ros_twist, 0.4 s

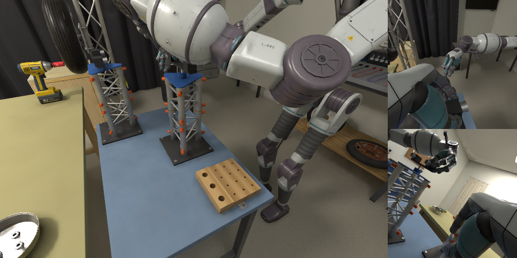R 599 -443 973, 41 40 -82, 58 58 57, 11, tips 21 36 153, 23 81 155, 9 54 92. L 619 -165 1107, -52 -4 -85, -12 99 3, 26, tips 22 -33 153, 34 -80 154, 9 -80 154. Base. Camera 797 528 1283, -29 -75 -60, -93 36 -1

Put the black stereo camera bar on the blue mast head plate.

right_twist: {linear: {x: 0.000, y: 0.000, z: 0.000}, angular: {x: 0.00, y: 0.00, z: 0.00}}
right_gripper: {position: 0.011}
right_thumb: {thumb_x: 0.000, thumb_y: 0.000, thumb_z: 0.000}
right_index: {index_x: 0.000, index_y: 0.000, index_z: 0.000}
right_middle: {middle_x: 0.000, middle_y: 0.000, middle_z: 0.000}
left_twist: {linear: {x: 0.000, y: 0.000, z: -0.019}, angular: {x: -0.01, y: 0.00, z: 0.00}}
left_gripper: {position: 0.011}
left_thumb: {thumb_x: 0.000, thumb_y: 0.000, thumb_z: 0.000}
left_index: {index_x: 0.000, index_y: 0.000, index_z: 0.000}
left_middle: {middle_x: 0.000, middle_y: 0.000, middle_z: 0.000}
cmd_vel: {linear: {x: 0.000, y: 0.000}, angular: {z: 0.000}}
